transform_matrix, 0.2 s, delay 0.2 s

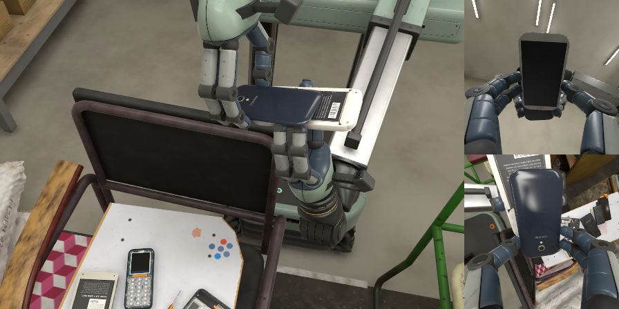R 637 -106 371, 20 24 -95, 94 -32 12, 54, tips 0 -36 145, 12 35 147, -12 35 147. L 643 -43 369, -2 -28 96, -99 16 2, 58, tips 0 38 145, 12 -37 146, -12 -37 146. Camera 1014 -54 739, -61 -12 -78, -19 98 0
right matrix: 0.279 0.939 0.200 0.637 0.914 -0.323 0.244 -0.106 0.294 0.115 -0.949 0.371; gripper: 0.054; thumb: 0.000 -0.036 0.145; index: 0.012 0.035 0.147; middle: -0.012 0.035 0.147
left matrix: 0.158 -0.987 -0.023 0.643 0.948 0.158 -0.278 -0.043 0.278 0.022 0.960 0.369; gripper: 0.058; thumb: 0.000 0.038 0.145; index: 0.012 -0.037 0.146; middle: -0.012 -0.037 0.146

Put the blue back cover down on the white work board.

right matrix: 0.279 0.939 0.200 0.636 0.914 -0.324 0.244 -0.107 0.294 0.115 -0.949 0.375; gripper: 0.039; thumb: 0.000 -0.033 0.145; index: 0.012 0.032 0.146; middle: -0.012 0.032 0.146
left matrix: 0.158 -0.987 -0.023 0.643 0.947 0.158 -0.278 -0.043 0.278 0.022 0.960 0.369; gripper: 0.043; thumb: 0.000 0.009 0.137; index: 0.012 -0.014 0.141; middle: -0.012 -0.014 0.142
